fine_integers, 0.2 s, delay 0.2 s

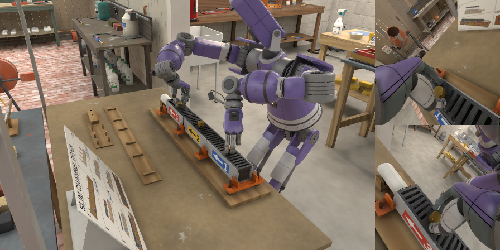R 450 -199 132, 0 0 -100, -96 -29 0, 31, tips 15 24 125, 24 69 125, 6 70 126, -10 40 66. L 496 239 132, 0 0 -100, -53 -85 0, 32, tips 15 -23 124, 24 -70 125, 6 -70 125, -10 -40 66. Base. Camera 1104 971 728, -45 -76 -47, -86 51 0
44985,-19942,13153,25177,-18725,24,3090,1453,2379,12467,2384,6942,12529,635,6997,12578,-1012,4029,6573,49611,23941,13202,-30170,8727,-4,3155,1502,-2316,12428,2409,-6977,12513,583,-6966,12548,-985,-4050,6615,0,0,0

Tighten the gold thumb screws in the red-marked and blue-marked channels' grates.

45052,-19955,13166,24823,-19191,34,2205,1456,2528,12471,2385,6193,12534,634,6073,12485,-1014,4028,6583,49687,23907,13195,-30027,9207,2,2190,1509,-2633,12432,2409,-6399,12516,581,-6216,12553,-984,-4050,6625,-8,12,0
